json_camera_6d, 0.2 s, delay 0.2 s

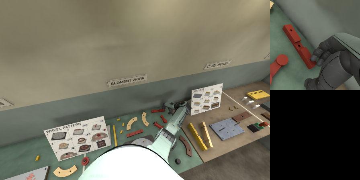R 340 221 964, 6 67 74, -52 -61 59, 47, tips 20 23 149, 31 91 150, 8 88 149, -14 49 80. Base. Head -9 45. Camera 876, 0 -71 -71
{"arm": {"position": [0.340, 0.221, 0.964], "rotation": [-0.852, 0.423, -0.307, -0.520, -0.614, 0.594], "gripper": 0.047, "thumb": [0.020, 0.023, 0.149], "index": [0.031, 0.091, 0.150], "middle": [0.008, 0.088, 0.149], "ring": [-0.014, 0.049, 0.080]}, "base": [0.000, 0.000, 0.000], "head": [-0.150, 0.787]}

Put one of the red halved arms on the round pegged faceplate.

{"arm": {"position": [0.387, 0.231, 0.963], "rotation": [-0.853, 0.422, -0.306, -0.517, -0.605, 0.606], "gripper": 0.046, "thumb": [0.020, 0.023, 0.149], "index": [0.030, 0.087, 0.150], "middle": [0.008, 0.087, 0.149], "ring": [-0.014, 0.049, 0.079]}, "base": [0.000, 0.000, 0.000], "head": [-0.150, 0.787]}
